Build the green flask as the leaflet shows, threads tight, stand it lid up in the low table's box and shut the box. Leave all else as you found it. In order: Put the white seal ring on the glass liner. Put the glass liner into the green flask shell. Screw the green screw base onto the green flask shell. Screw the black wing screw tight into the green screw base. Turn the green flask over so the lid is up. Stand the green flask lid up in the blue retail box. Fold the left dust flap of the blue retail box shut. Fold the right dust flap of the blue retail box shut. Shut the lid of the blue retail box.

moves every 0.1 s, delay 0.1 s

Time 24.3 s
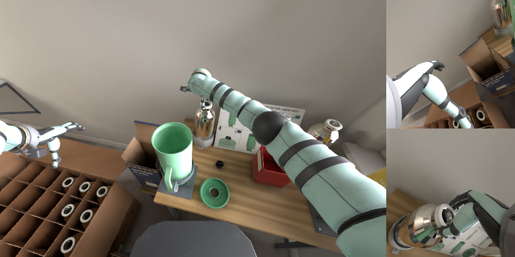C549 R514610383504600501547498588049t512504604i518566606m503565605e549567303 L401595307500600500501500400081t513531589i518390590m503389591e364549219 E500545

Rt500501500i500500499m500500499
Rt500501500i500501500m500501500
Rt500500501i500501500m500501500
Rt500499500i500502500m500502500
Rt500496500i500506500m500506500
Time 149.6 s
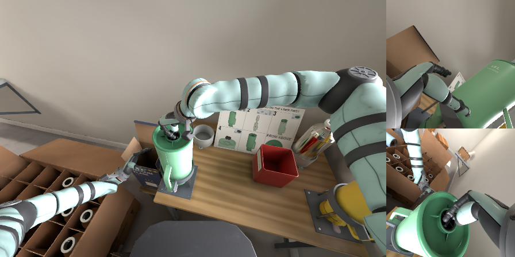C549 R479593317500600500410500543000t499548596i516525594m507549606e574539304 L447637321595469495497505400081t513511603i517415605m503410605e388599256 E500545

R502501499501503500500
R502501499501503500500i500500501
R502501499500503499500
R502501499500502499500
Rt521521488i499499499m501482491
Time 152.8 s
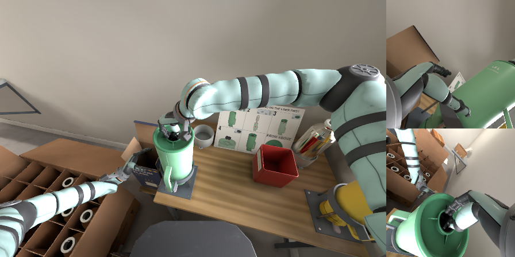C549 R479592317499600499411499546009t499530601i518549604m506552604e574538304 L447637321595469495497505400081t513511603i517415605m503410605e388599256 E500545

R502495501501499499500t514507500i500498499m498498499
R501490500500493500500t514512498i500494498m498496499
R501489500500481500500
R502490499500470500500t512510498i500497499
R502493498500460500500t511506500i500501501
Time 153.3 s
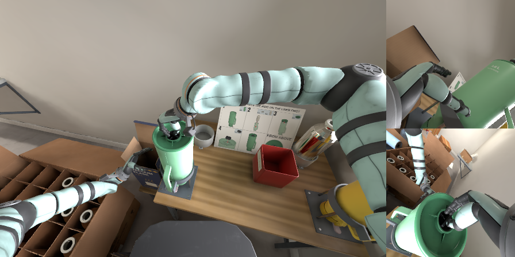C549 R480590317501600500405501531008t503530602i518546603m505555606e575539303 L447637321595469496497505400081t513511603i517415605m503410605e388599256 E500545

R502498499500453500500t503490504i500507503m500501501
R501500500500452500500m500503501
R500500499500456500500t500491502
R500499498499466500500
R501498498500477500500
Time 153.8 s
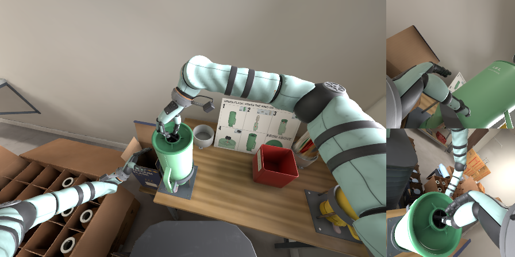C549 R480589317500600500416500446012t513527605i518552606m504552605e564550305 L447637321595469496497505400081t513511603i517415605m503410605e388599256 E500545

R502499498500489500500
R502499498500497500500
hold
hold
R501499499500495500500
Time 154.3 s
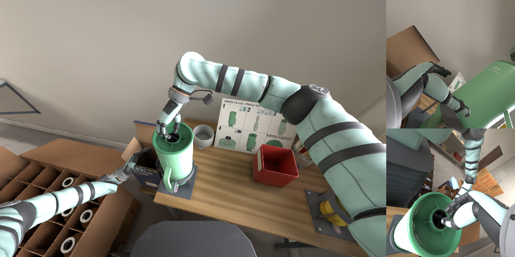C549 R480589317500600500425500433013t513526604i518552606m504552605e562550306 L447637321595469496497505400081t513511603i517415605m503410605e388599256 E500545

R501499499500490500500
R502500499501483500500
R502500499501477500500
R502501499500476499500
R502502499500478499500
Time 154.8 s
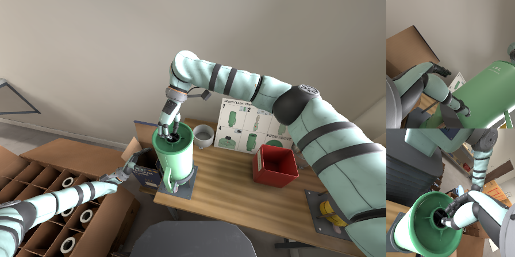C549 R480589317500600500444500417013t513526604i518552606m504552605e555550306 L447637321595469496497505400081t513511603i517415605m503410605e388599256 E500545

R502504499500484500500
R502507499500491500500
R502507499
R502505498501499500500
hold
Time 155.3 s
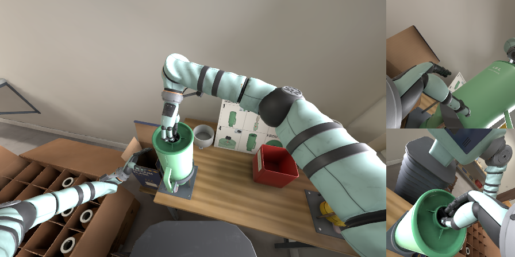C549 R481593317501600500467500406013t513526604i518552606m504552605e549552305 L447637321595469496497505400081t513511603i517415605m503410605e388599256 E500545

hold
hold
Rt500504501i500494500m500496501
R501499499
Rt500505500i500493499m500496500
Rt500507499i500498499m500494499
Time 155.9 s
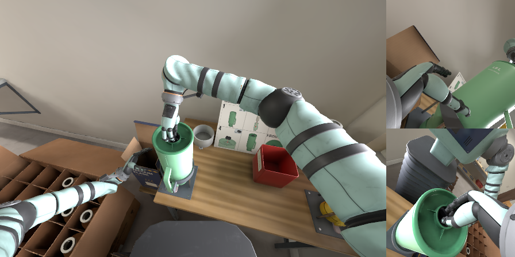C549 R481593317500600500467501406008t512528605i518549606m504549606e549552305 L447637321595469496497505400081t513511603i517415605m503410605e388599256 E500545

Rt501508499
Rm500495500
Rt501508497i499493497m500499499
Rt503522490i499483493m500494496
Rt505534480i498475487m500490493
Rt506536477i497473485m501488493
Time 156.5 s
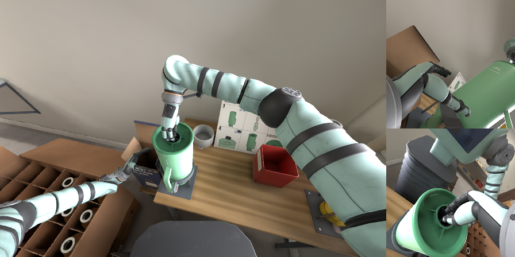C549 R481593317500600501467501406002t512532605i518548605m504545605e549552305 L447637321595469495497505400081t513511603i517415605m503410605e388599256 E500545

Rt506536477
hold
Rt505530483i498477489m503492496
Rt504526487i498480491m503493497
Rm503493496
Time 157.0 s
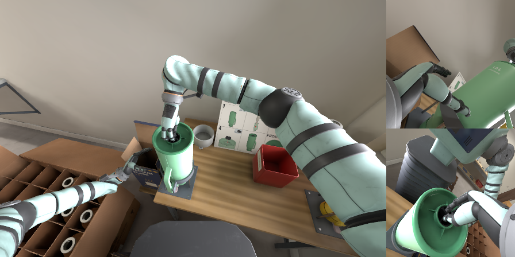C549 R481593317500600500467500406000t512533604i518547606m503544604e549552305 L447637321595469496497505400081t513511603i517415605m503410605e388599256 E500545

R501499499500504500500
R501499499500510500500
R502499498500520500500
R502499498500533500500
R501499499500539500500t506530484i498479489m500490495
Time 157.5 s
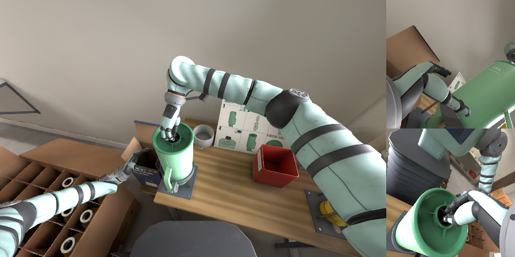C549 R481593317501600500446501416000t510533604i518545605m505545605e553553305 L447637321595469495497505400081t513511603i517415605m503410605e388599256 E500545

R501499499500539500500t509533480i498479488m500487493
R501499499500536501500t512536478i498478487m499485492e529495498
R501499499500531501500t514535478i498480488m500484491
R501499500500528500500t518536478i499484491m502485492
R501499500500526500500t519536478m500482490
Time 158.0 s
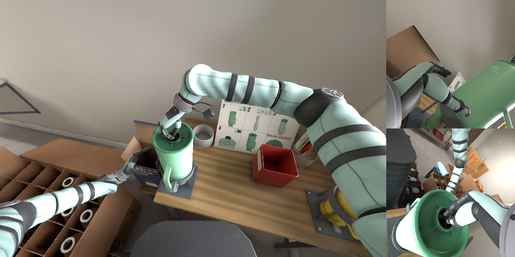C549 R480593317500600500404500471000t502534603i517538602m504548606e571551305 L447637321595469495497505400081t513511603i517415605m503410605e388599256 E500545

R502499500500525500500t520535478i499487492m500484491
R502500500500525499500
R502500500500522499500t522534477i499490493m499483490
R501500499500515499500i499493496m499481490
R501500500501510499500t525535477i500498499
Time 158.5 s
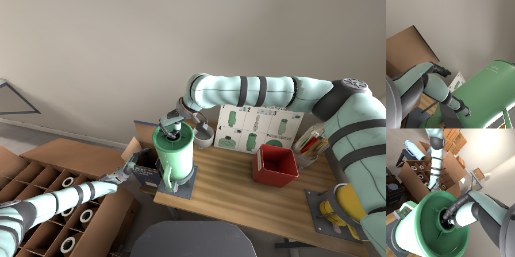C549 R480593317499600499401499510000t499536601i516530598m505550606e576545304 L447637321595469495497505400081t513511603i517415605m503410605e388599256 E500545

R502500501501509499500t518533480i500493496m500482491
R502500501501510498500
R502500501501510498500
R502501502501509498500t518524486m502481491
R503501502501509498500
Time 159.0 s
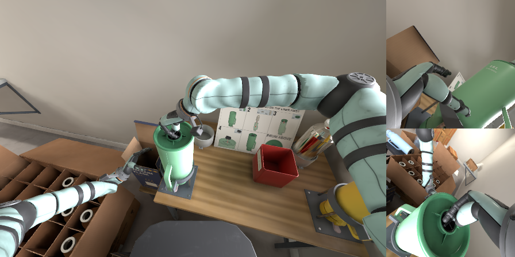C549 R480593317499600500403499526000t496545597i516523594m502550606e576542304 L447637321595469495497505400081t513511603i517415605m503410605e388599257 E500545

R503501502501508499500
R503501501500508499500
R503502501500508499500
R503502501501508499500
R503502501501508498500
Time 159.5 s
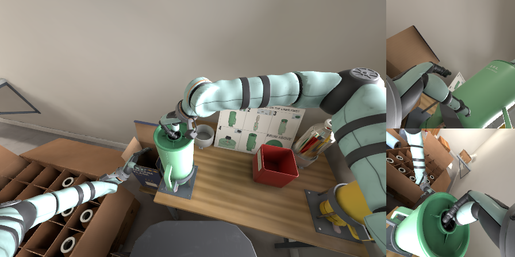C549 R480593318499600500408499539000t498547597i516523594m505550607e576540304 L447637321595469495497505400081t513511603i517415605m503410605e388599256 E500545

R503502501500509498500
R503501501500507499500
hold
hold
hold
R501499499500500500500
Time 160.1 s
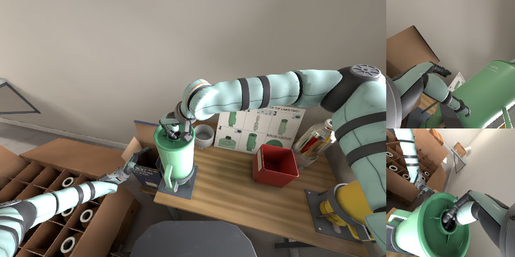C549 R480593318499600500412499547000t497547597i516523594m505550607e575539304 L447637321595469495497505400081t513511603i517415605m503410605e388599256 E500545

hold
R502499500
hold
hold
R501498499500500500500
hold
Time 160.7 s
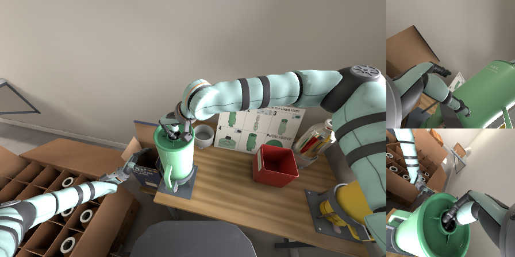C549 R480592317498600499412499547000t497547597i516523594m505549607e575539303 L447637321595469495497505400081t513511603i517415605m503410605e388599256 E500545

hold
hold
Rt518522487m500483491
Rt516514493i500507504m500487493
Rt516497503i501519509m500496496
Rt513483507i501527510m500503498
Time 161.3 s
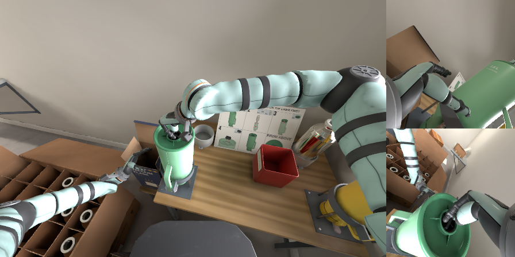C549 R480592317498600499412499547000t497548596i516526596m505549607e575539303 L447637321595469495497505400081t513511603i517415605m503410605e388599256 E500545

Rt512478508i501522508m498504499
Rt515477508m498505500
Rt518477508i501509502m498505500
Rt521478507i501509502
R501501499t523479506i501509502m498504500
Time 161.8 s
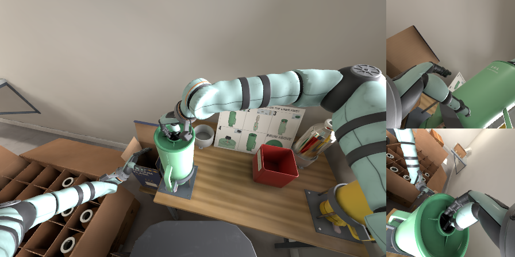C549 R479592317498600499411499546002t498535599i517547604m505551605e575539304 L447637321595469495497505400081t513511603i517415605m503410605e388599256 E500545

Rt526479506i501510503
Rt529479505i501511503
R503500500501502499500t530480505i501512503
R504499501501502498500t532480504i501513503m497504500
R504495502500498499500t532482504i501513503
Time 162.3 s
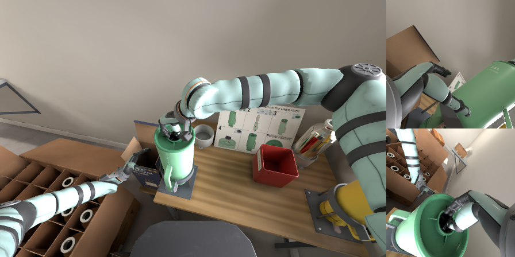C549 R480591317500600500411500545012t499527602i518549604m505553605e574538304 L447637321595469495497505400081t513511603i517415605m503410605e388599256 E500545

R503490502500493500500t533485503i501513503m496502500
R503490501501481500500t518502501i500502500m498499499
R503493500501469499500t498520496i499489497m500494498
R503496499500459499500t490529492i499481494m502492497
R502499499499453500500t492503500i500498500m501499501
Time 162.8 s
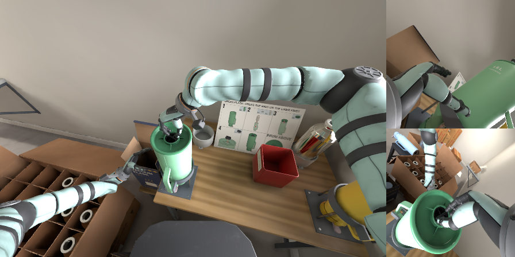C549 R481588318502600501400502500006t517530603i518548604m503551604e574542304 L447637321595469496497505400081t513511603i517415605m503410605e388599256 E500545

R501500499499452500500t496498501i500501501m500501501
R501499498499456500500t499504499i499497499m500498500
R501498498499467500500t499497502i500504501m500501501
R501499498500479500500t499496501
R501499498500490500500m500503501
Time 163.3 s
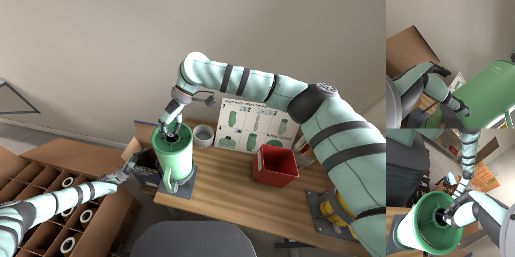C549 R481589317501600501423501436008t513530604i518550605m504551605e564550305 L447637320595469496497505400081t513511603i517415605m503410605e388599256 E500545

hold
hold
hold
R500499499500495500500
R500500499500489500500
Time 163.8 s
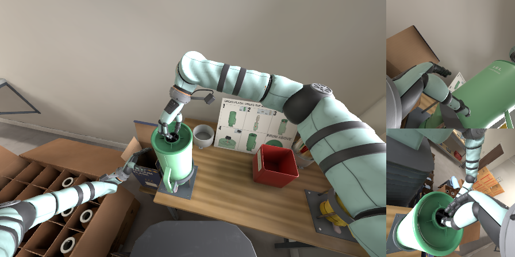C549 R481589317501600500427501432014t513526604i518552605m504552605e561550306 L447637321595469496497505400081t513511603i517415605m503410605e388599256 E500545

R499501498500484500500
R498502498500481501500
R499505498500485501500
R500507498500492500500
R501506499500496500500
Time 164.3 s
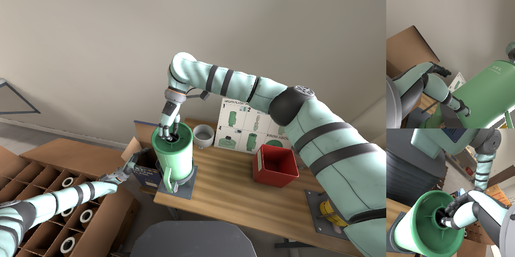C549 R480591317500600500447500415014t513526604i518552605m504552605e555551305 L447637321595469496497505400081t513511603i517415605m503410605e388599256 E500545

R502505499
hold
hold
hold
Rt500502501i500497500m500497500
Rt500504501i500494500m500495500
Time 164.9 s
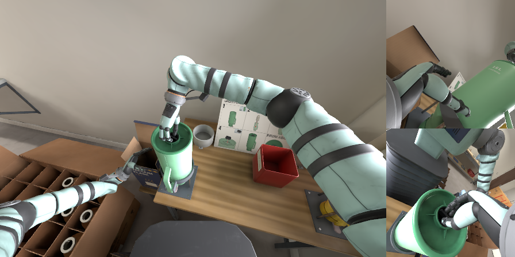C549 R480593317500600500449500414013t512527604i518552606m504552605e554552305 L447637321595469495497505400081t513511603i517415605m503410605e388599256 E500545

Rt500504500m500495500
Rt501506500i500494500m500494500
Rt501507499i500499499m500494499
Rm500500499
Ri500497499m500498499
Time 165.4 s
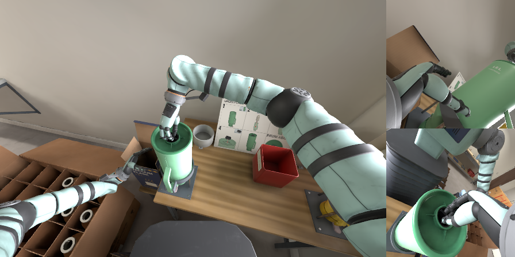C549 R480592317500600500449500414005t512530605i518548606m503547606e554552306 L447637321595469495497505400081t513511603i517415605m503410605e388599256 E500545

Rt502517494i499487496m500494497
Rt504530485i498478491m501488495
Rt506537476i497473485m501485492
hold
hold
R501501499500508500500t505535477
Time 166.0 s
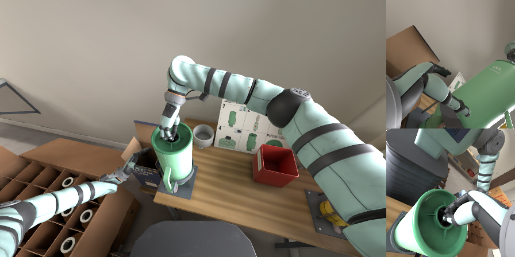C549 R480593317500600500449500414000t513534604i518545606m504545605e554552306 L447637321595469495497505400081t513511603i517415605m503410605e388599256 E500545

R501501499500517500500i497474485
R501500499500527500500
R501501499501535500500
R501501499500536500500i497477487m501485492
R501500500500533500500
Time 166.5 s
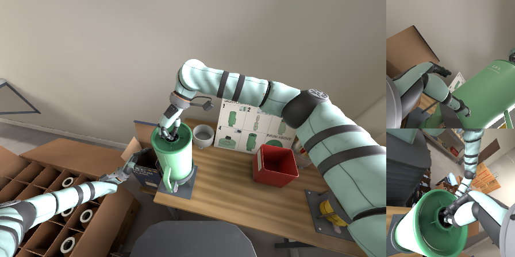C549 R480593317501600500413501450000t507533604i518541604m504548606e566553305 L447637321595469495497505400081t513511603i517415605m503410605e388599256 E500545

R501501500500530500500t512537477i498481488m501482490
R501501500500528501500t515537477i498485490
R501501500500527500500t517538477i499488492m502480489e513485498
R501501500500527500500t518537477i499490494
R501501500500527500500t520537477i499493496m501478488
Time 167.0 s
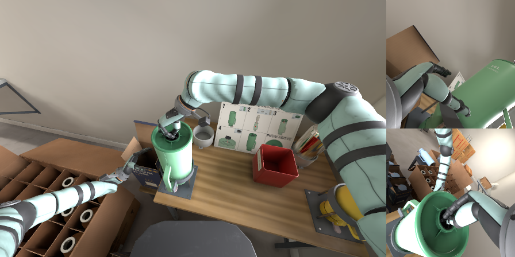C549 R480592317500600500400500495000t502533603i517533600m504550607e573548304 L447637321595469495497505400081t513511603i517415605m503410605e388599256 E500545

R502501500500527499500t522537477i500497499m500479489
R502501501500527499500t517536479i499493495m500481490
R501502501501525499500
R501503501501519499500t517525485m499481490
R502501500500512500500t519521488i500499499
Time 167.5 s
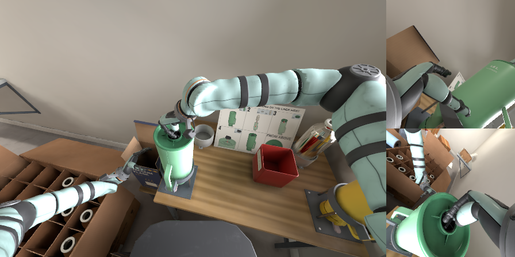C549 R480593318500600500409500542000t497547596i515523594m504548605e574538304 L447637321595469495497505400081t513511603i517415605m503410605e388599256 E500545

R502501499500506500500
hold
R502501499500501499500
hold
R501499499500500500500
